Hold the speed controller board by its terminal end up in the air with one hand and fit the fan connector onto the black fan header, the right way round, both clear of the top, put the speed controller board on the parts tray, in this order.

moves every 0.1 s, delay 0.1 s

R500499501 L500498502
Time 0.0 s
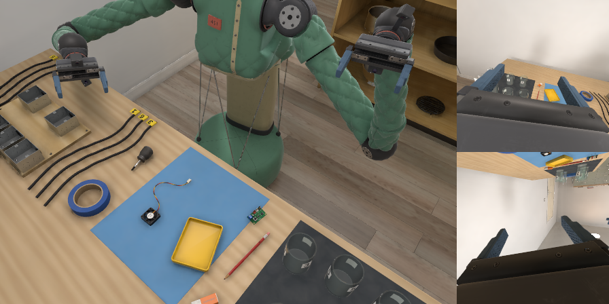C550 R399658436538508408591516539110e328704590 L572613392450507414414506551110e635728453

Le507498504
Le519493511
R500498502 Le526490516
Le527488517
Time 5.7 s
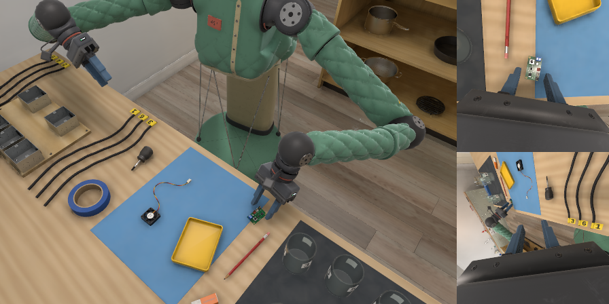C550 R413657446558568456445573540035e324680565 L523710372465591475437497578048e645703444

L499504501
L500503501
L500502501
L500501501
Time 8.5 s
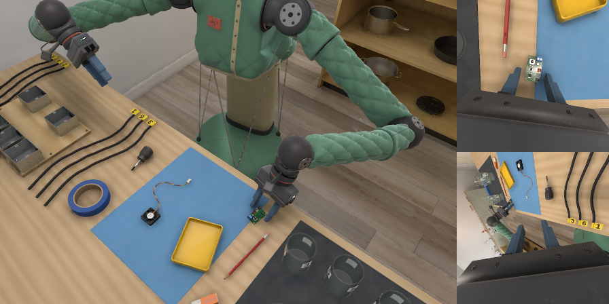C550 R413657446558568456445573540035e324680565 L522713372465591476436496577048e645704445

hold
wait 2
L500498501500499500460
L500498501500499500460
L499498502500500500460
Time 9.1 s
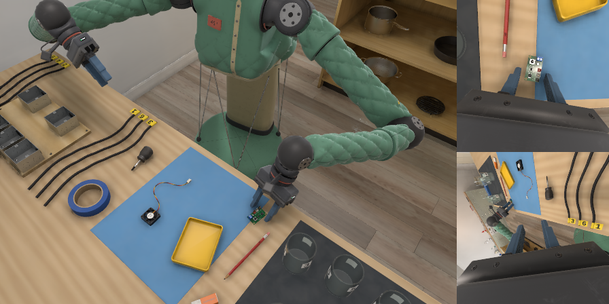C550 R413657446558568456445573540035e324680565 L522713372465591476436496576048e645704445

hold
L500499501499500500471
hold
L500498501500500500500
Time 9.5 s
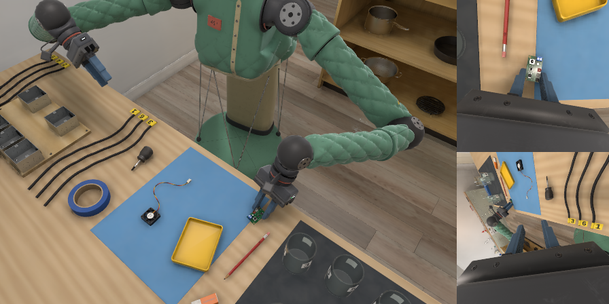C550 R413657446558568456445573540035e324680565 L522713372465591476436496576029e645704445

hold
hold
hold
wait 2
R500497502 L500497501
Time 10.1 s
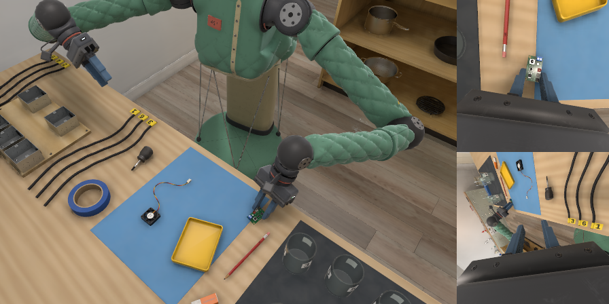C550 R413657446558568456445573540035e324680565 L522713372465591476436496576029e645704445

R500494501e501497497 L500494501e496499498
R500489501e501492497 L500488501e496493499
R499483502e501487498 L500483502e496488499
R499479502e501483498 L500478502e496484498
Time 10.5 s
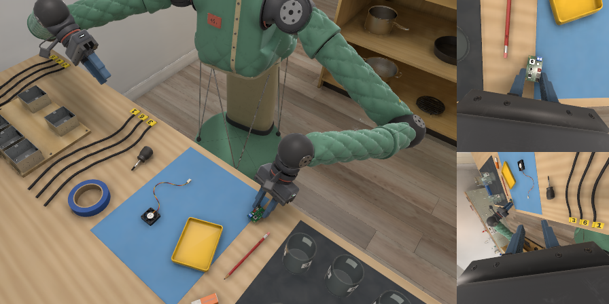C550 R413654446558568456445573540035e324678565 L522710372465591476436496576029e645702445

R500475502e501480496 L500474501e495482497
R500471501e501478494 L500470501e494480496
R500473501e501479496 L500473501e495481497
R499476502e501480497 L500476501e495482497
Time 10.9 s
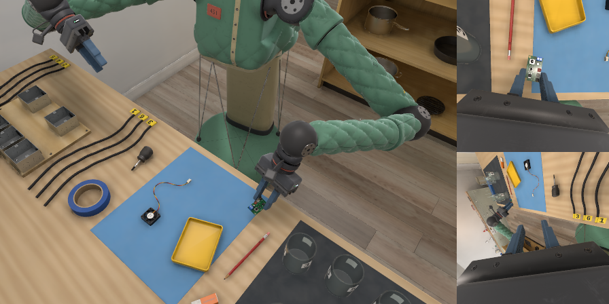C550 R413642446558568456445573540035e324668564 L522699372465591476436496576029e645692445

R499479502e501482498 L499478501e495483498
R499478501e501481497 L499477501e495482498
R500476501e501480496 L500475502e495481498
R500477502e501480497 L500476502e496482498
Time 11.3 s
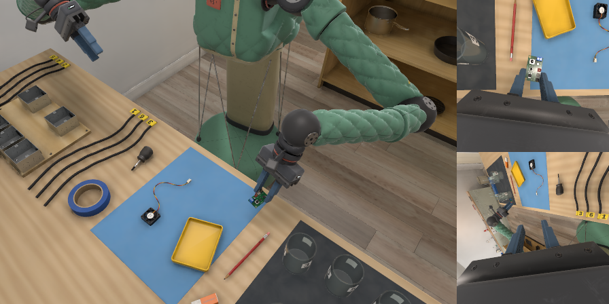C550 R413634446558568456445573540035e324659565 L522690372465591476436496576029e645683445

R500477502e501481497 L500477501e495483498
R500477502e501481497 L500477501e495482498
R500475501e501479496 L500475501e495481497
R499478502e501481497 L500477502e495483497
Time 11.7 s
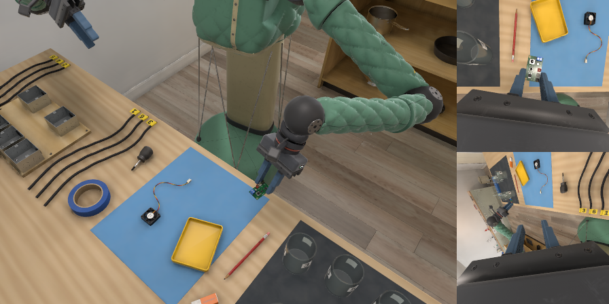C550 R413624446558568456445573540035e324649565 L522680372465591476436496576029e645673445

R499479502e501483497 L500478502e495484498
R500479502e501483497 L500478501e495484498
R500477501e501481496 L499476501e495483497
R500479501e501482497 L500479501e495484497
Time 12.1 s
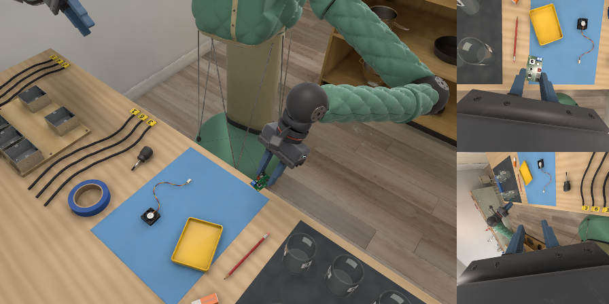C550 R413615446558568456445573540035e324640565 L522671372465591476436496576029e645664445

R499481502e501484497 L500480502e495486498
R499479502e501483497 L500479501e495485498
R500481502e501483497 L500480502e495485498
R500484502e501485498 L500484502e495486499
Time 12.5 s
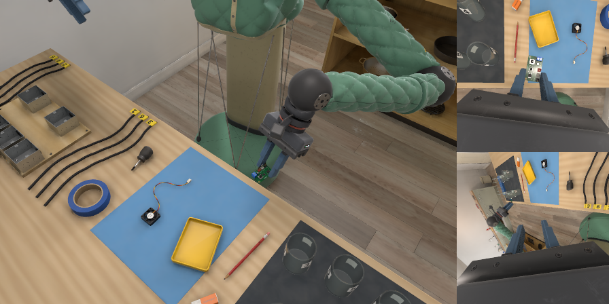C550 R413606446558568456445573540035e324631565 L522663372465591476436496576029e645656445

R499489502e502490498 L499488501e495490499
R499494502e501496498 L499494501
R499498501
hold
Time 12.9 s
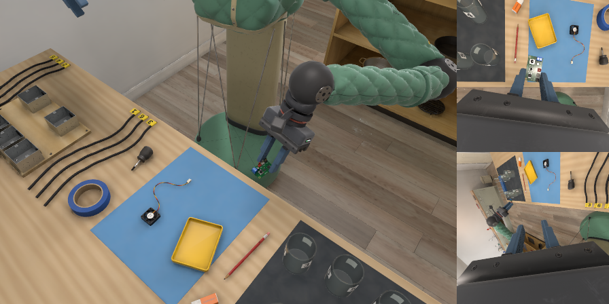C550 R413603447558568456445573540035e324626566 L522659372465591476436496576029e645650445

hold
hold
hold
R500498502e499494500
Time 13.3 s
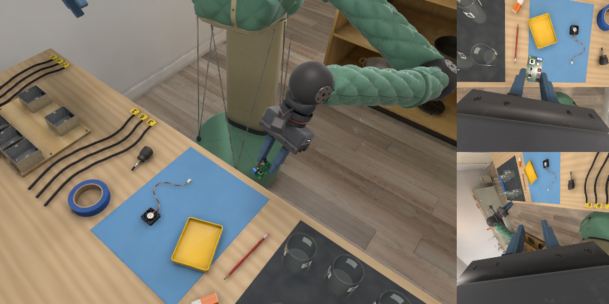C550 R413603446558568456445573540035e324626565 L522659372465591476436496576029e645650445

Re496483504
Re495478506
Re495478507
Re496477506
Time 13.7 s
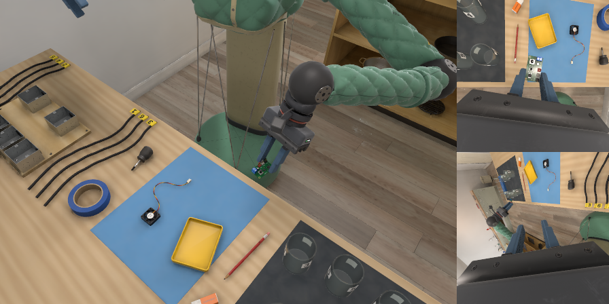C550 R413603446558568456445573540035e322620568 L522659372465591476436496576029e645650445

Re497480504
Re498486503
hold
hold
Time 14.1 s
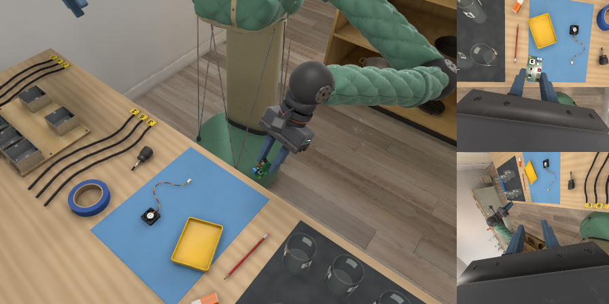C550 R413603446558568456445573540035e321610572 L522659372465591476436496576029e645650445

hold
hold
R502503501 L499496503
R505510499501500499500 L497493504500501501500
R511522495 L491491507500505504500
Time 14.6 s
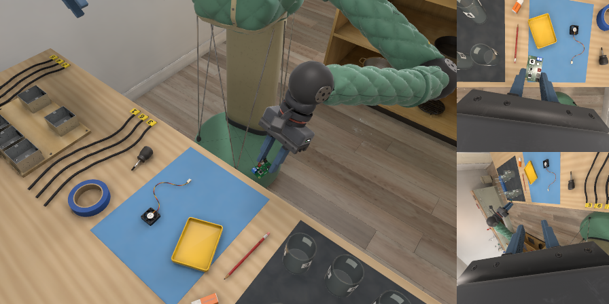C550 R413604446558568456445573540035e321610572 L522659373465591476436496576029e645650445

R515533492502501499500 L485491511501510507500
R519541490503501498500 L477494517501516510500
R520543490502501498500e506520484 L470497522501520513500
R521546490502501498500e507521483 L462501528502523515500
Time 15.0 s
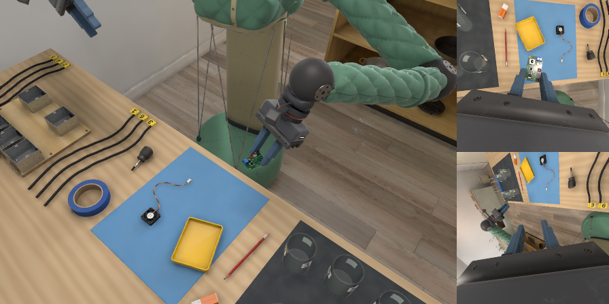C550 R419617442560568457447573543035e322616568 L516656377454587483448489585029e644652445

R520544490502501498500e508523483 L457505531502523516500
R519542490502501498500e510523481 L454509532502522515500
R518540491502501498500e510522482 L453511533502521514500
R515534492502501498500e510520483 L453512534501520513500
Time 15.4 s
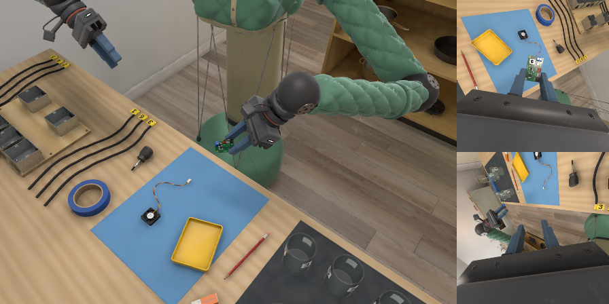C550 R429637437561568459450573546035e325625561 L498659389434575504482479596029e636665446

R515532493502500498500e509519485 L453512534501519513500
R514528493502500499500 L454512533502518512500
R514528494502501499500 L453513534502519513500
R511523494502501498500 L454513533501519513500e450535502
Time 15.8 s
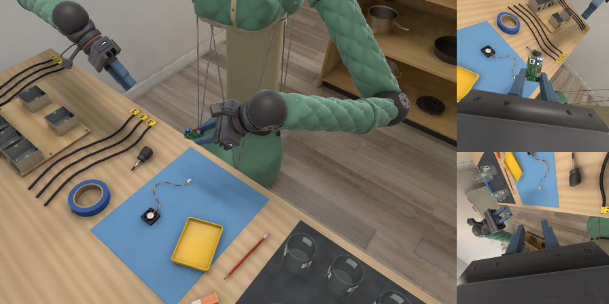C550 R435652433563568462452573549035e328632556 L478665403425561526515476596029e620680446

R511521495502501498500 L454513533501519512500e447533503
R510518496502501498500 L454511533501519512500
R509514496 L459509529501518512500
R510512496501500499500 L469506522501514510500
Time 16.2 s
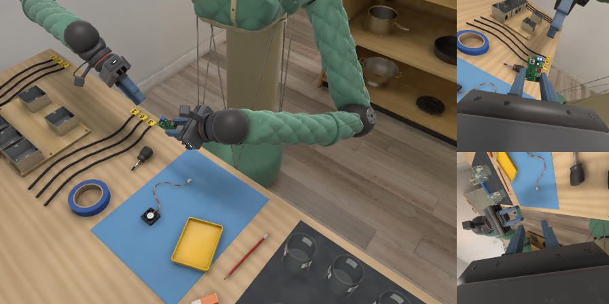C550 R440662430564567463454572552035e331638552 L458671417426546549545480587029e600693448

R512512495501500499500 L479504516501510506500
R512511495 L491501508500505503500
R512510495
R510507496
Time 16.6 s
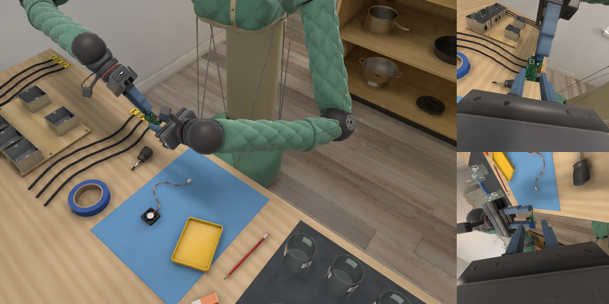C550 R444668428565567464456572553035e334642548 L448674423431538561560485578029e589698449

R506504498
hold
hold
L500498501
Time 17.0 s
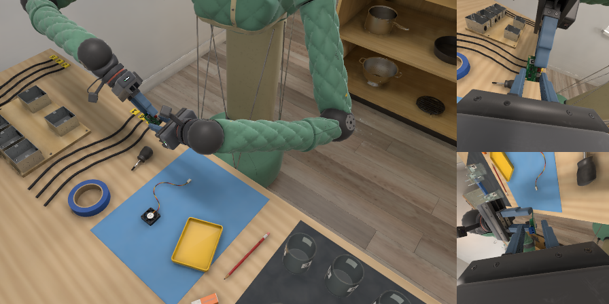C550 R447670426565567464455572553035e335643546 L448674424430538561561485578029e589698449

hold
hold
L500499501
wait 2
R500499501500500500465
hold
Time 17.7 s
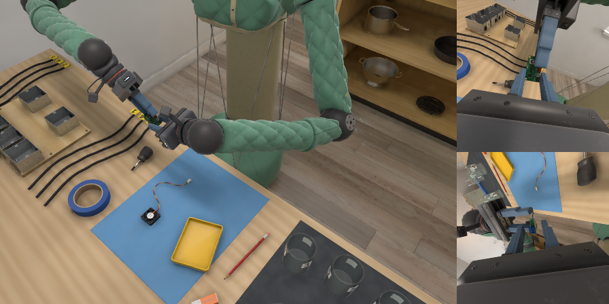C550 R447670426565567463455572553035e335643546 L448674423430538561560485578029e589698449

hold
hold
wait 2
L501498501500500500515
hold
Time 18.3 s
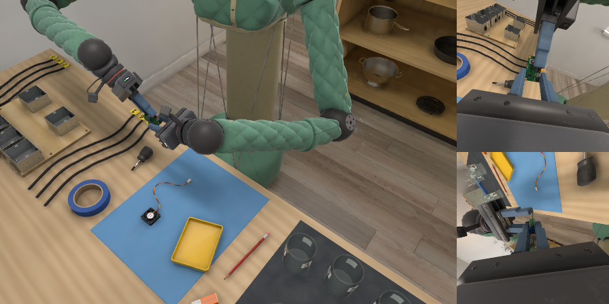C550 R447670426565567464455572553012e335643546 L448674423430538561560485578029e589698449

hold
L500499501
hold
hold
hold
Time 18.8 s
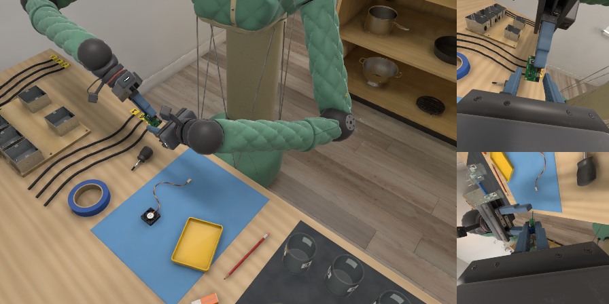C550 R447670426565567464455572553012e335643546 L448674423430538561560485578044e589698449

R499497502 L503497499
R498495503501501500500 L505496497500499499500
R496493504502503499500 L508495494500496496500
R494493503504505497500 L510496492500492492500
R493493501506508496500 L511499491499487486500
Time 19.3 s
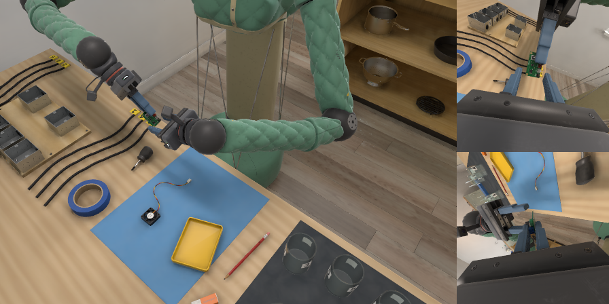C550 R446669427565567463457572555012e335643547 L450673422430539559558483580044e591696448

R494495499508510495500 L511502490499483482500e515484489
R494497497509512493500 L511506489499481480500
R494499494509512493500 L511510488499481479484
R494500491509512493500 L512514487499480479500
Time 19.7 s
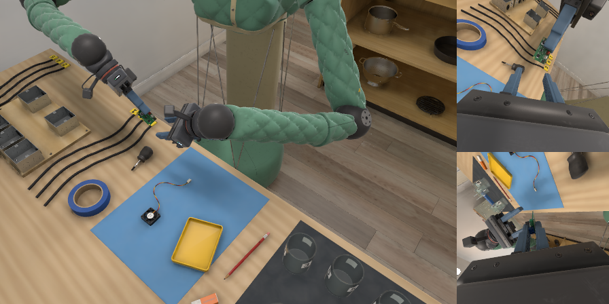C550 R443667426565566461472568568012e334642549 L455674417430558542532473591044e599689444

R494501489510513493500e503500493 L513516485499480479500
R494502488510513493500 L513520485499480479500
R494503487510512494500 L513521485499480479500
R494504486509512494500 L512523486499480478500
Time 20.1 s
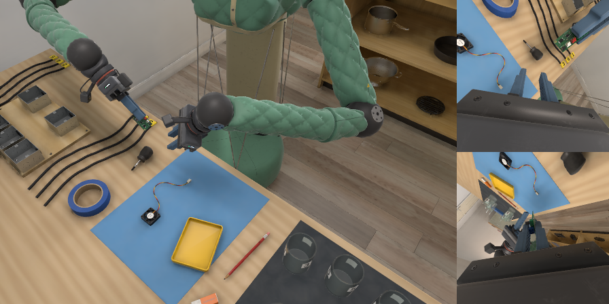C550 R440668421564565459493558581012e334642547 L460682410442578522495469595028e603682439

R493503485509512494500 L512524486499481478500
R493504485510512493500 L511526487499481478500e480499491
R494504485510513493500 L510526487499480478500
R493504484509513493500 L509527489499480479500
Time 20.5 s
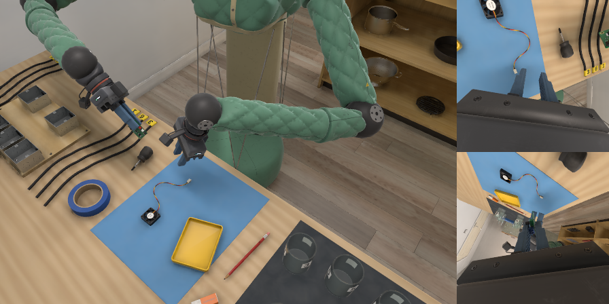C550 R437671414563565458513545588012e336643544 L465693404466594508459478588028e600678435

R493503484509513493500 L508526491499481480500
R494503487509512494500 L506524495499486484500
R495502489508511495500 L504521496499490488500e483496492
R497500492506508496500 L503515498499493492500e490491491
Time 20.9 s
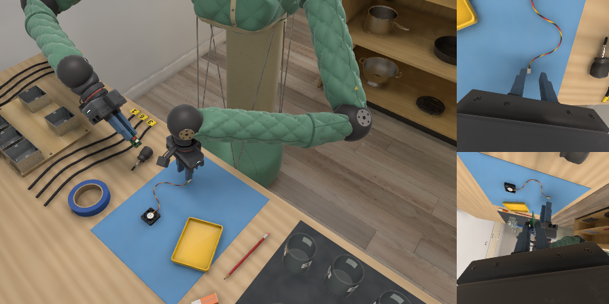C550 R434673407561565455534530589012e338644541 L468705399493600501432494574028e591679432

R498499496504505497500 L502509499e494491492
R499499499 L501503500500499499500e496496496
Le495500498
hold
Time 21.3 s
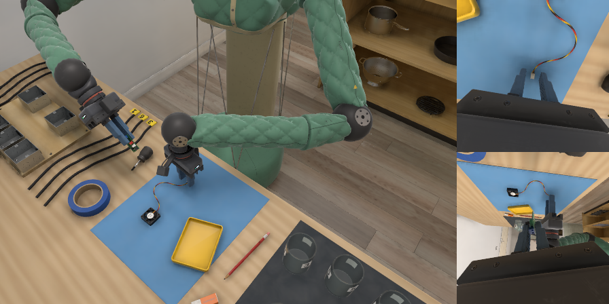C550 R433674404561565454542522588012e338644540 L469710398500600500428500569028e590675429

hold
hold
L500499501
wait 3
L499501501500498500500
L498503500500495500500
L498504499499495500500
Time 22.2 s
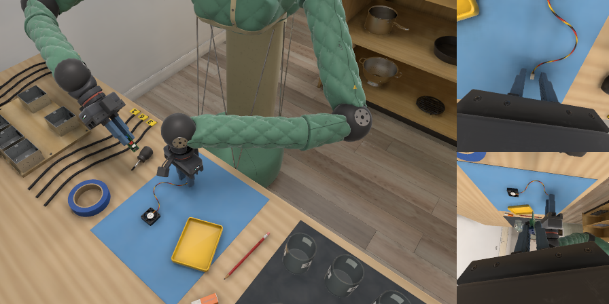C550 R433674404561565454542522588012e338644540 L469711398500600500426500567028e590676429

L499504500499497500500
L499503501500498500500
L499501501
hold
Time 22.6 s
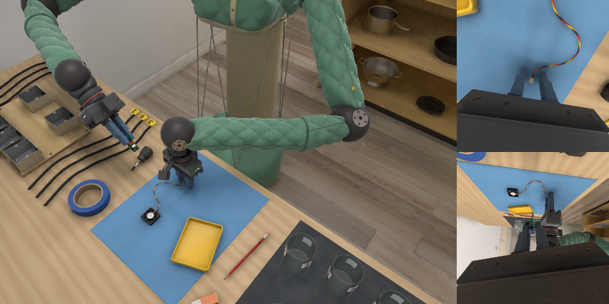C550 R433674404561565454542522588012e338644540 L468713398500600500423500564028e589677430

L500499501500500500472
hold
hold
hold
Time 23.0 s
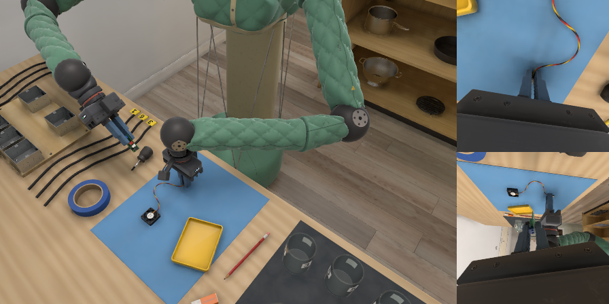C550 R433674404561565454542522588012e338644540 L468714398500600500423500564007e589677430

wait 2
R501500501500501500500 L499494500500500502500
R503503500 L496488499501500504500
R507506500501502501500 L491481495503500509500
R509509499501502501500 L484474491505499515500
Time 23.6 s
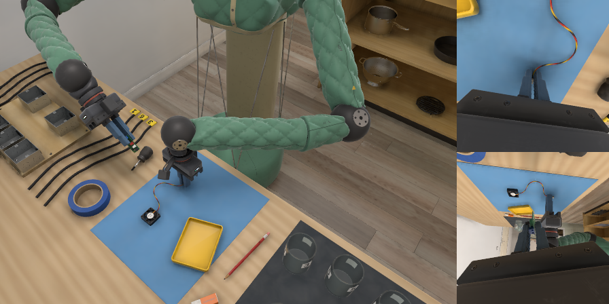C550 R434674404560565454543522588012e339644539 L468712397497600501423497564007e589677430

R511510499500502501500 L477472488507498520500
R512511499500503501500 L472471486509498524500
R512511499500503501500 L470474486510497527500
R511511499501503500500 L471478488509497527500
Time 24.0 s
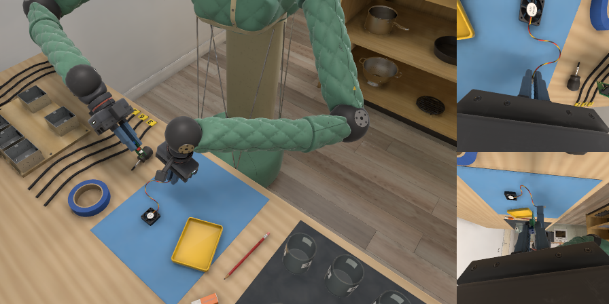C550 R438679403558566452546522586012e341646537 L458700392470595511426470560007e589678431

R510511499501503500500 L476482492508497525500
R509509499500503501500e507504492 L482486496507498521500e490522516
R507505500 L490491499505499515500
R504502501 L495495502503499510500
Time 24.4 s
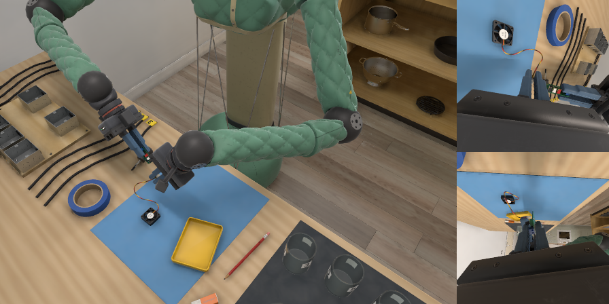C550 R443685402555567451549522584012e343648535 L448693388439577520441439552007e587686437

L498498502
hold
hold
hold
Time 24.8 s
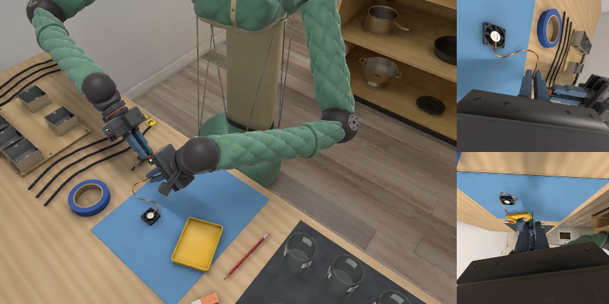C550 R444686402555567450549522584012e343648534 L447692388432570522446432550007e587689440

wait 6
L499499502
hold
hold
L500498501
hold
L498497502
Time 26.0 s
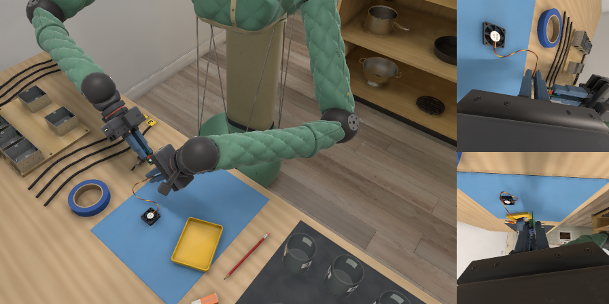C550 R444685402555567450550522584012e343648534 L446692388432570522446432550007e587689440

L497495502
L496494503
L497494504
L497495505
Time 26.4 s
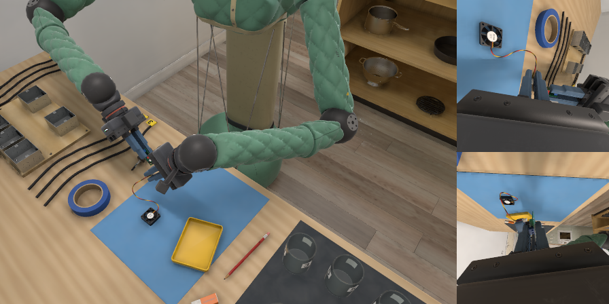C550 R444686402555567450550522584012e343648534 L445691389432570522446432550007e586689439

L498495505500500501500
L497495505
L497495505
L497494505
